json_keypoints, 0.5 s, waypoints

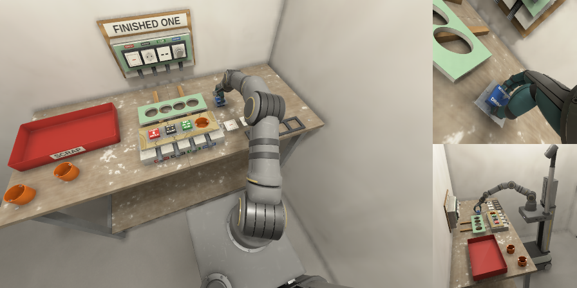R 670 -128 40, 0 0 -100, 100 -1 0, 39, tips 13 14 105, 20 65 105, 5 65 105. Base. Camera 8 134 641, 54 -19 -82, -34 -94 0
{"arm": {"points": [669.4, -128.2, 159.9, 640.4, -127.5, 39.8, 698.9, -128.0, 39.9], "thumb": [12.8, 13.5, 104.6], "index": [19.7, 64.6, 105.4], "middle": [4.7, 64.7, 105.1]}, "base": [0.0, 0.0, 0.000]}

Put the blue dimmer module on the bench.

{"arm": {"points": [669.5, -128.0, 159.5, 631.8, -127.2, 39.4, 707.6, -127.8, 39.6], "thumb": [12.6, 3.7, 104.5], "index": [20.0, 73.4, 105.2], "middle": [4.8, 73.3, 105.1]}}
